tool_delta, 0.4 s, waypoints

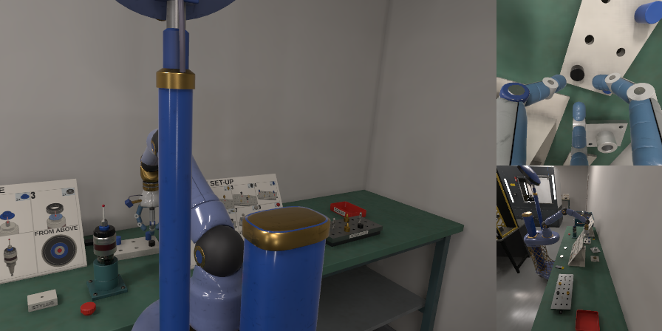R -325 551 1262, -1 100 0, -31 -1 95, 38, tips 0 -27 146, 23 13 146, -23 13 147. Base. Camera 641, 1 23 97, 100 -5 0

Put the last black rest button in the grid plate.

R499497550500500500501t500500500i500500500m500500500 B500500500
